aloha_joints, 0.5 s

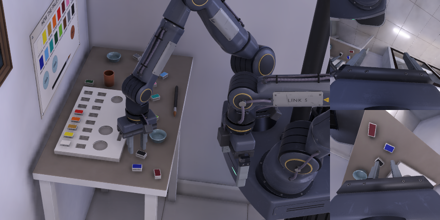R joints -25 45 -11 104 -19 39 105, 447 -88 56, 0 -1 -100, 96 28 0, 32. L joints -28 -17 -12 123 -23 80 22, 261 241 270, 0 0 -100, 0 100 0, 110. Torso joints 530. Base. Camera 643 1154 1209, -17 -76 -62, -98 20 3
[-0.490, -0.290, -0.216, 2.154, -0.405, 1.392, 0.383, 1.00, -0.432, 0.780, -0.192, 1.809, -0.329, 0.688, 1.836, 0.29, 0.530, 0.000, 0.000, 0.000]

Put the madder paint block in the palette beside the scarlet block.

[-0.490, -0.289, -0.217, 2.154, -0.404, 1.391, 0.382, 1.00, -0.694, 0.864, -0.263, 1.874, -0.188, 0.600, 2.280, 0.29, 0.530, 0.000, 0.000, 0.000]
